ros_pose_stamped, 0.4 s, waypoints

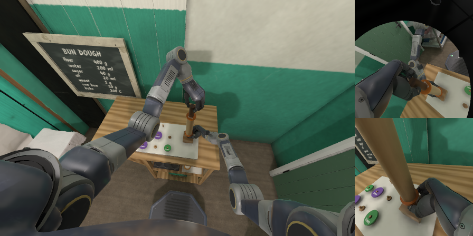R 528 -12 75, -13 73 -67, 98 18 0, 10, tips 15 30 124, 15 66 125, 6 45 63, -10 42 56, -22 42 51. L 524 -3 360, 0 0 -100, 55 84 0, 24, tips 16 -26 124, 21 -66 126, 4 -66 125, -12 -59 122, -27 -62 109. Base. Head 8 54. Camera 107 10 840, 58 8 -81, 14 -99 0
right_pose: {position: {x: 0.5285, y: -0.0118, z: 0.0745}, orientation: {x: -0.583, y: -0.704, z: -0.261, w: 0.311}}
right_gripper: {position: 0.0104}
right_thumb: {thumb_x: 0.0150, thumb_y: 0.0302, thumb_z: 0.1238}
right_index: {index_x: 0.0148, index_y: 0.0657, index_z: 0.1253}
right_middle: {middle_x: 0.0065, middle_y: 0.0454, middle_z: 0.0625}
right_ring: {ring_x: -0.0104, ring_y: 0.0424, ring_z: 0.0559}
right_little: {little_x: -0.0221, little_y: 0.0418, little_z: 0.0508}
left_pose: {position: {x: 0.5240, y: -0.0034, z: 0.3600}, orientation: {x: -0.287, y: -0.958, z: 0.000, w: 0.001}}
left_gripper: {position: 0.0245}
left_thumb: {thumb_x: 0.0156, thumb_y: -0.0264, thumb_z: 0.1244}
left_index: {index_x: 0.0215, index_y: -0.0658, index_z: 0.1256}
left_middle: {middle_x: 0.0038, middle_y: -0.0660, middle_z: 0.1253}
left_ring: {ring_x: -0.0124, ring_y: -0.0595, ring_z: 0.1217}
left_little: {little_x: -0.0274, little_y: -0.0620, little_z: 0.1092}
base: {forward: 0.0000, left: 0.0000, turn_left: 0.000}
head: {pan: 0.141, tilt: 0.942}

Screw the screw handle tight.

right_pose: {position: {x: 0.5291, y: -0.0120, z: 0.0740}, orientation: {x: -0.585, y: -0.705, z: -0.258, w: 0.307}}
right_gripper: {position: 0.0000}
right_thumb: {thumb_x: 0.0193, thumb_y: 0.0655, thumb_z: 0.1070}
right_index: {index_x: 0.0223, index_y: 0.0285, index_z: 0.1075}
right_middle: {middle_x: 0.0064, middle_y: 0.0447, middle_z: 0.0633}
right_ring: {ring_x: -0.0106, ring_y: 0.0426, ring_z: 0.0558}
right_little: {little_x: -0.0218, little_y: 0.0417, little_z: 0.0506}
left_pose: {position: {x: 0.5244, y: -0.0062, z: 0.3600}, orientation: {x: -0.062, y: -0.998, z: 0.000, w: 0.002}}
left_gripper: {position: 0.0347}
left_thumb: {thumb_x: 0.0156, thumb_y: -0.0214, thumb_z: 0.1244}
left_index: {index_x: 0.0215, index_y: -0.0718, index_z: 0.1256}
left_middle: {middle_x: 0.0038, middle_y: -0.0710, middle_z: 0.1253}
left_ring: {ring_x: -0.0124, ring_y: -0.0710, ring_z: 0.1217}
left_little: {little_x: -0.0274, little_y: -0.0736, little_z: 0.1092}
base: {forward: 0.0003, left: -0.0004, turn_left: 0.001}
head: {pan: 0.132, tilt: 0.948}
